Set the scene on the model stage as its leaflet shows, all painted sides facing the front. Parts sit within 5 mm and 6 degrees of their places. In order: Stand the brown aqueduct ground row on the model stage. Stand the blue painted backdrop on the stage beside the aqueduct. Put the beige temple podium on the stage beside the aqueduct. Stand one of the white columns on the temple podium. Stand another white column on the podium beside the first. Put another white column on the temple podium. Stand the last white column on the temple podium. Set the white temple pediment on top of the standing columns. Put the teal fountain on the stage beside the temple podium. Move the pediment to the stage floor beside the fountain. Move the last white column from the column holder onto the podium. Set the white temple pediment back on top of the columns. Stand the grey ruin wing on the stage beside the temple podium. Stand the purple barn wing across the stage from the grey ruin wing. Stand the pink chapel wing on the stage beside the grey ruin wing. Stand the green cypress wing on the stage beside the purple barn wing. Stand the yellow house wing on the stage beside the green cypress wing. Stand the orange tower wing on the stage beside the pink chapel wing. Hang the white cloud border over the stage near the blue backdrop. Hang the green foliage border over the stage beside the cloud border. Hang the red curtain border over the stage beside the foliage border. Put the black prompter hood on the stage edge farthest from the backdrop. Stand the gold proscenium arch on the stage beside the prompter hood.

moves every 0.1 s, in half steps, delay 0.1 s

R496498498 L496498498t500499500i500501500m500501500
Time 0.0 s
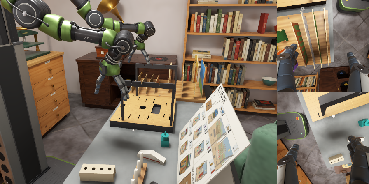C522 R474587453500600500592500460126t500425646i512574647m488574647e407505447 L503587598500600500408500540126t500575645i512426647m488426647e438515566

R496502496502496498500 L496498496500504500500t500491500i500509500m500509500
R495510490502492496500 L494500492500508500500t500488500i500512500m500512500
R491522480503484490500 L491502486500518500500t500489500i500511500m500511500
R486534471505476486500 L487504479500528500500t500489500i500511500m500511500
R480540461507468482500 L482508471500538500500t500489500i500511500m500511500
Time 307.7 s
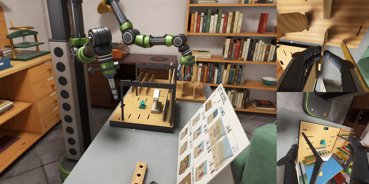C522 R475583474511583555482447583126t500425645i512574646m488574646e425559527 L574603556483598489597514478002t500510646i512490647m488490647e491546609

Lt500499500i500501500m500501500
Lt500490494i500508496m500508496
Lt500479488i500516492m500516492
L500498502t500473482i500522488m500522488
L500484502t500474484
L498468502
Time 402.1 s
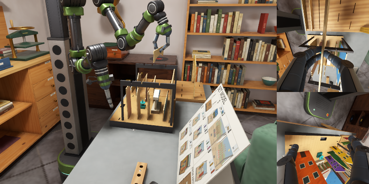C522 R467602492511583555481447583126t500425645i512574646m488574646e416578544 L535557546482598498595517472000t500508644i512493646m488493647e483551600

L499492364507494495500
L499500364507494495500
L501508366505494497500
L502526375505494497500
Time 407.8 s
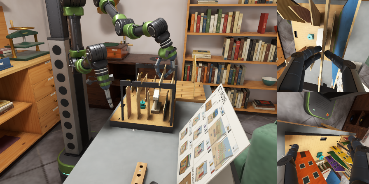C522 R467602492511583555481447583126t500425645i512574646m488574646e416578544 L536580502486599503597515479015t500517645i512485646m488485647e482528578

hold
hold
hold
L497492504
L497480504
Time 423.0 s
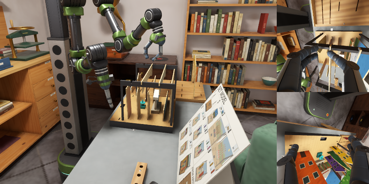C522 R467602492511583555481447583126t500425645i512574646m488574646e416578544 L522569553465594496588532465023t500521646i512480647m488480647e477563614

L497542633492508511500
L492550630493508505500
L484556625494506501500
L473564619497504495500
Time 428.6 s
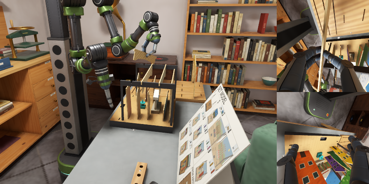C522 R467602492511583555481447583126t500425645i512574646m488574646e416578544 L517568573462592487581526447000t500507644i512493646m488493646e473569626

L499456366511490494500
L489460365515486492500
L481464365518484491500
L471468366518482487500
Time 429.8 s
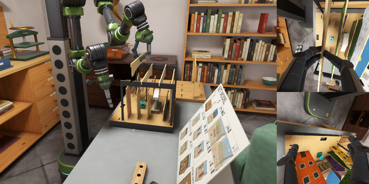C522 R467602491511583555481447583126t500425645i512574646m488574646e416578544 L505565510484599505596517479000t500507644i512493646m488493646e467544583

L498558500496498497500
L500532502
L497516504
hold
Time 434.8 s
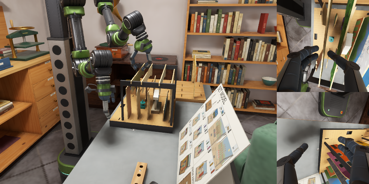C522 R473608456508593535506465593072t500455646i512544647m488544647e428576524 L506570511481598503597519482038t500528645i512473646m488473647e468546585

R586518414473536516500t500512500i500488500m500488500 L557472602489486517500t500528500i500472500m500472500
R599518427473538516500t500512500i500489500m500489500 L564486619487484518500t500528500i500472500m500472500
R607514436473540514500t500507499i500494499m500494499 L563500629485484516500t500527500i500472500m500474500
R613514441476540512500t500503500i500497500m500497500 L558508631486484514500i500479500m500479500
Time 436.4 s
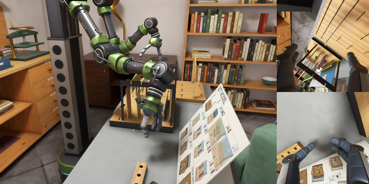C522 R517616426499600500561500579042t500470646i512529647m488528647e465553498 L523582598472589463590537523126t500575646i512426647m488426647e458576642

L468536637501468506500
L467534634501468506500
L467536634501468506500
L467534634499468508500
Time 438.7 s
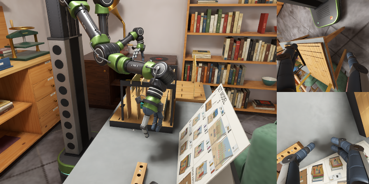C522 R517616426499600500561500579042t500470646i512529647m488528647e465553498 L504603677488583445549553569126t500575646i512426647m488426647e437578648

hold
hold
hold
B501493500
B504482500
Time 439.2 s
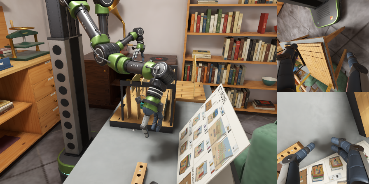C522 R517616425499600500561501579042t500470646i512529647m488528647e465553498 L504603677488583445549553569126t500575646i512426647m488426647e437578648

B507468500
B510456499
B512446499
L497496493 B513440499
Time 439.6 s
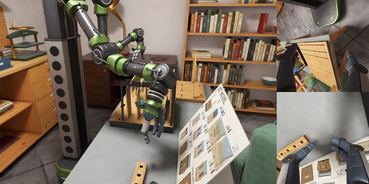C522 R517616408499600500561501579042t500470646i512529647m488528647e465552480 L505603660488583445549553569126t500575646i512426647m488426647e437578631

B514438499
B514439499
B513443499
B511449499
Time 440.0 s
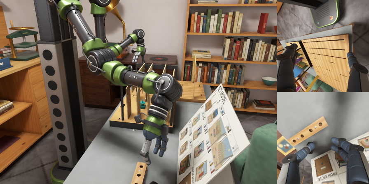C522 R517616382499600500561500579042t500470646i512529647m488528647e465553455 L505603633488583445550553569126t500575646i512426647m488426647e438578605

B509459500
B506471500
R499494506 B503485500
hold
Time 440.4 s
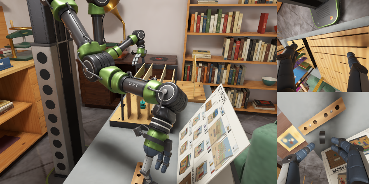C522 R517617368499600500561500579042t500470646i512529647m488528647e465553442 L505602619488583446550553569126t500575646i512426647m488426647e438578592

hold
hold
hold
hold
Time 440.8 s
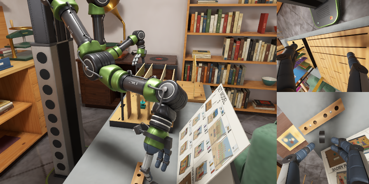C522 R517616369499600500561501579042t500470646i512529647m488528647e465553442 L505603621488583445550553569126t500575646i512426647m488426647e438578592

hold
hold
hold
hold
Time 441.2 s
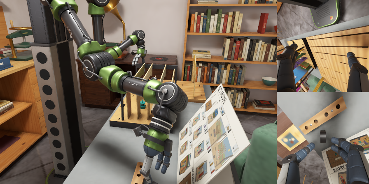C522 R517616368499600500561500579042t500470646i512529647m488528647e465553441 L505603620488583445550553569126t500575646i512426647m488426647e438578592

hold
hold
hold
R498514500500504500500
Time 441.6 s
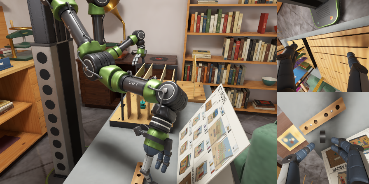C522 R517616369499600500561500579042t500470646i512529647m488528647e465553442 L505603620488583445550553569126t500575646i512426647m488426647e438578592

R500530500500508500500
R500550500500512498500
R500558500500512498500
R498554500
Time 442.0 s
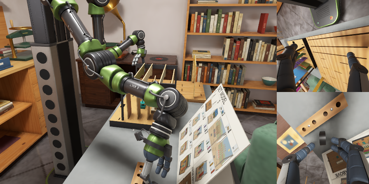C522 R517623368500600500566500575042t500470646i512529647m488528647e467550440 L505603620488583445550553569126t500575646i512426647m488426647e438578592

R498542502498504500500
R498524502498502500500
hold
hold
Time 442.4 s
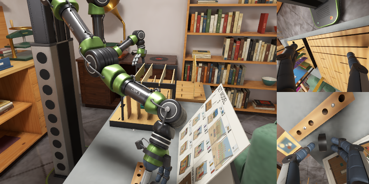C522 R517629368500600500567500574042t500470646i512529647m488528647e469548438 L505603620488583445550553569126t500575646i512426647m488426647e438578592

hold
Rt500505500i500496500m500495500
Rt500512500i500488500m500488500
Rt500512500i500488500m500488500
Rt500513500i500488500m500487500
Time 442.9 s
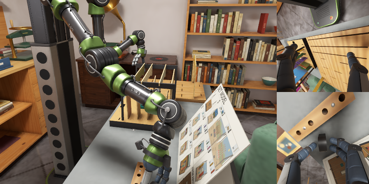C522 R517629368500600500567500574024t500479646i512521647m488520647e469548438 L505603620488583445550553569126t500575646i512426647m488426647e438578592

Rt500502499i500499499m500498499
Rt500506497i500496498m500495498
Rt500511495i500492497m500491496
Rt500515494i500489496m500488496
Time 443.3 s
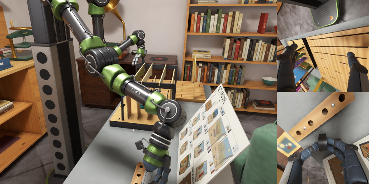C522 R517629368500600500567500574016t500484645i512517646m488516646e469548438 L505603620488583445550553569126t500575646i512426647m488426647e438578592

R498494502t500513495
R498482502
R497464504
R492442515500494500500
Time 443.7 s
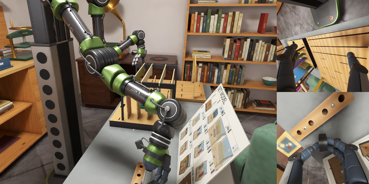C522 R517627368500600500567500574015t500484644i512517646m488516646e468549439 L505603620488583445550553569126t500575646i512426647m488426647e438578592

R483428534500486500500
R468430564498474498500
R453440594498466498500
R444458615496460497500
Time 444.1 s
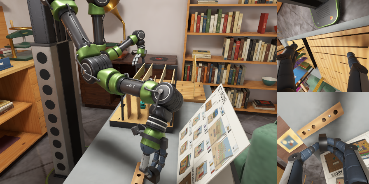C522 R513616377501600499558500582015t500484644i512517646m488516646e458561450 L505603620488583445550553569126t500575646i512426647m488426647e438578592

R438468624496458497500
R438478626496458497500
R436480626498458500500
R438482626498456500500
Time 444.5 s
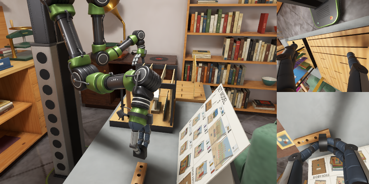C522 R503611398503600497536502593015t500484644i512517646m488516646e441574468 L505603620488583445550553569126t500575646i512426647m488426647e438578592

R438482624498456500500
R438484626496456497500
R438484626496456497500
R438486626496456499500
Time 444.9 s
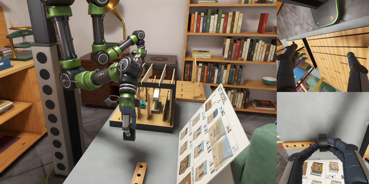C522 R493608420505600495511505599015t500484644i512517646m488516646e422578483 L505603620488583445550553569126t500575646i512426647m488426647e438578592

R438486624498456500500
R438488624498456500500
R438490624498456498500
R440492624496456497500
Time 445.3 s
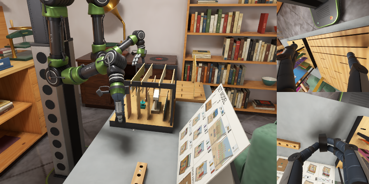C522 R483606441507600494485507599015t500484644i512517646m488516646e400576493 L505603620488583445550553569126t500575646i512426647m488426647e438578592

R442492625496456499500
R444494625496454499500
R451496624498454502500
R461498620498452502500
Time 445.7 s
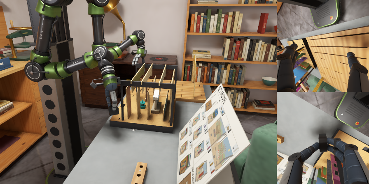C522 R473604463509599493459510591015t500484644i512517646m488516646e377569488 L505603621488583445550553569126t500575646i512426647m488426647e438578592

R472500615499452504500
R485502609499452504500
R496504603501454506500
R509504599501454508500
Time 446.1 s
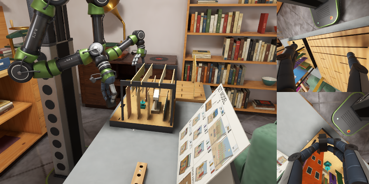C522 R470604482509599493435511575015t500484644i512517646m488516646e374566470 L505603620488583445550553569126t500575646i512426647m488426647e438578592

R516502594501454508500
R525502591503452509500m500488495
R527502587503452509500
R532502582505454509500
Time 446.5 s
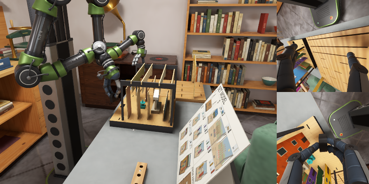C522 R473605497505600496416507554015t500484644i512517646m488516646e385570465 L505603620488583445550553569126t500575646i512426647m488426647e438578592

R535506578505454507500
R535516572505456507500
R533530564505458505500
R523548546503468505500
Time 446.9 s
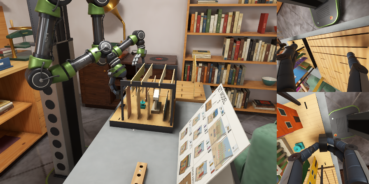C522 R479607510501600498405502530015t500484644i512517646m488516646e394573469 L505603620488583445550553569126t500575646i512426647m488426647e438578592

R514564528504478503500
R504562513
R499548504
R498526500
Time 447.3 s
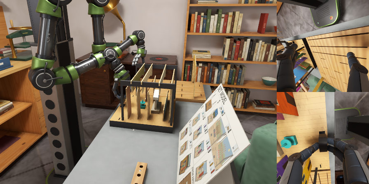C522 R481617514500600499402500521015t500484644i512517646m488516646e394574469 L505603620488583445550553569126t500575646i512426647m488426647e438578592

hold
hold
R498500500
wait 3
R498500498
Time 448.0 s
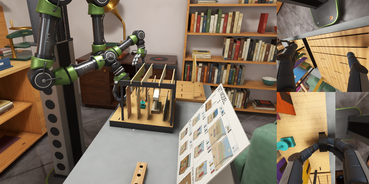C522 R481619514500600500402500521015t500484644i512517646m488516646e394574469 L505603620488583445550553569126t500575646i512426647m488426647e438578592

hold
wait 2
R500500498500498500500
R500502498502498500500
R501504496502496502500
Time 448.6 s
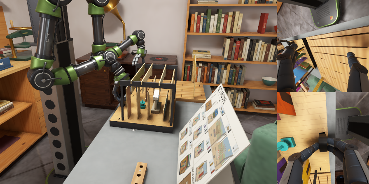C522 R481619514500600500402500520015t500484644i512517646m488516646e393574469 L505603620488583445550553569126t500575646i512426647m488426647e438578592

R499506494504496503500
R501506494503496505500
R501506496
R500506498
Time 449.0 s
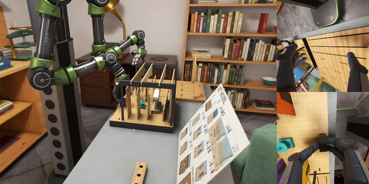C522 R482620513498600502402497518015t500484644i512517646m488516646e393574470 L505603620488583445550553569126t500575646i512426647m488426647e438578592

R498506500
R498506500
R498506500
R498506500
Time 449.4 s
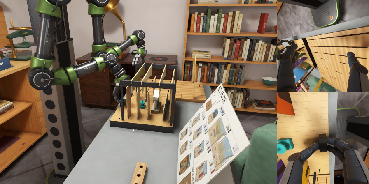C522 R482621513497600502402497518015t500484644i512517646m488516646e393573470 L505603620488583445550553569126t500575646i512426647m488426647e438578592

R498510500
R498512500
R498514498
R498514498
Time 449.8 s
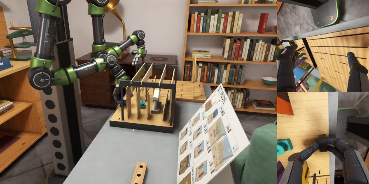C522 R482624513497600502402497518015t500484644i512517646m488516646e392573470 L505603620488583445550553569126t500575646i512426647m488426647e438578592

R498512498
R498512500
R498512500
R498510500
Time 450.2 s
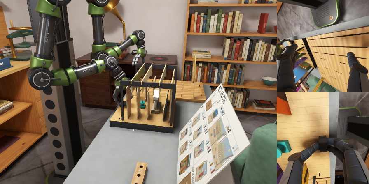C522 R482626513497600502402497518015t500484644i512517646m488516646e392573470 L505603621488583445550553569126t500575646i512426647m488426647e438578592

R498500500
R498498498
hold
hold
hold
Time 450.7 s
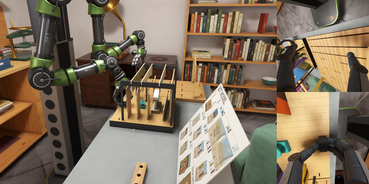C522 R482625513497600502402497518015t500484644i512517646m488516646e392573470 L505603620488583445550553569126t500575646i512426647m488426647e438578592

hold
Rt500510497m500489496 L508494489501504496500t500498500i500502500m500502500
Rt500505499i500496499m500495499 L520486477503510494500t500490500i500510500m500510500
Rt500499500i500501500m500501500 L537476455506518489500t500488500i500511500m500512500
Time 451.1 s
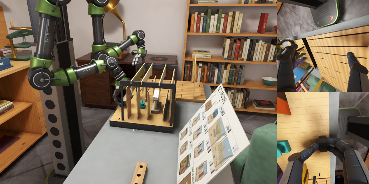C522 R482625513497600502402497518015t500484645i512517646m488516646e392573470 L506602619488583446552552568125t500572646i512430647m488430647e438578592

R498498498t500499500i500502500m500502500 L552468437506526485500t500489499i500510499m500511499
Rt500497500i500503500m500503500 L567460421507532481500t500490499i500510499m500511499
Rt500497500i500504500m500504500 L574456412509536479500t500489500i500511500m500512500
R500496500t500489500i500510500m500510500 L581452409509538479500t500488500i500512500m500513500
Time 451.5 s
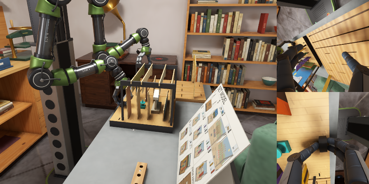C522 R482625513497600502402497518021t500481645i512520646m488519646e392573470 L517596607487587452568543560095t500557645i512444647m488445646e441578594

R500494502t500482500i500518500m500517500 L581452407509540479500t500488500i500512500m500513500
R500482502t500475500i500524500m500524500 L583452407509540481500t500488500i500512500m500512500
R498468500t500473500i500527500m500527500 L581452405509542481500t500488500i500512500m500512500
R496446497500504500500t500472500i500527500m500528500 L583452406509542481500t500488500i500512500m500512500
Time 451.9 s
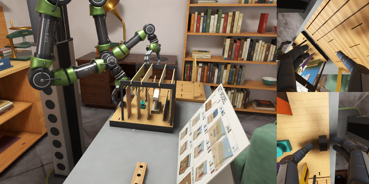C522 R482623513497600502402497518070t500456646i512543646m488542647e392573470 L531588592486591461584531544066t500543646i512458647m488460646e452578595

R495430495502510502500t500475500i500528500m500524500 L582452403509542483500t500488500i500512500m500512500
R488428486501524504500t500480500i500521500m500523499 L584452404508540485500t500488500i500512500m500512500
R481438477501534506500i500513499 L584454404508540485500t500488500i500512500m500510500
R473454465501544508500t500492500i500505500 L583456406508540485500t500493498i500506499m500505499
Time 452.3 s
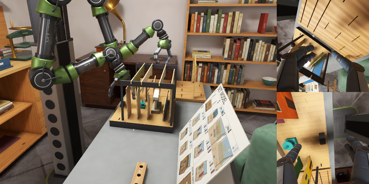C522 R480611511496600503404495529126t500429646i512572646m488572646e393574471 L546581575486594470595521522038t500528646i512472647m488474646e467574592

R470464461501546508500m500502500 L584458404510540487500t500497500i500503500m500502500
R468472457500548510500 L584462404510538489500t500494499i500505499m500504499
R470476455500548510500 L584468402512536490500t500485495i500512497m500512497
R471478453500548512500 L586480402511534492500t500497500i500503500m500502500
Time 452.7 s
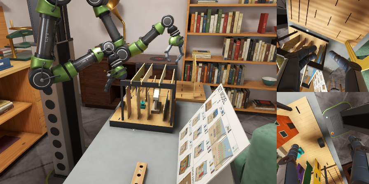C522 R475606504492600506417490554126t500424646i512574647m488574646e392574472 L561574559486597480599514501023t500519644i512479646m488480645e483568585

R471478451500548510500 L588492402511530492500t500504502i500498501m500498501
R469480449500548510500 L589514406513524494500
R470482447500546510500 L588534414513516494500m500497501
R470482443500546512500 L584558426515508496500
